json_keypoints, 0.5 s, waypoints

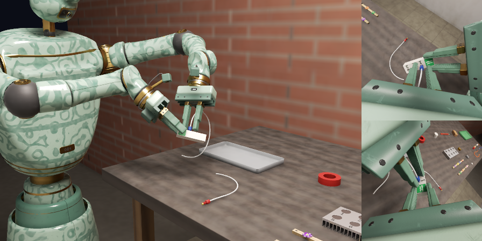R 613 84 147, 70 29 -65, 68 -53 50, 24. L 624 114 154, 22 -55 -80, -95 -29 -6, 22. Camera 1296 -704 436, -64 73 -24, 76 65 -1
{"right": {"points": [528.6, 49.0, 225.0, 597.7, 95.4, 135.7, 628.0, 71.9, 158.0]}, "left": {"points": [597.5, 180.5, 250.6, 604.0, 108.1, 152.9, 644.1, 120.4, 155.5]}}

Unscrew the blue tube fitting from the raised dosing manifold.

{"right": {"points": [528.4, 49.0, 225.4, 605.9, 89.2, 142.5, 619.5, 78.6, 152.5]}, "left": {"points": [597.4, 180.0, 249.3, 614.4, 110.9, 152.1, 633.5, 116.8, 153.4]}}
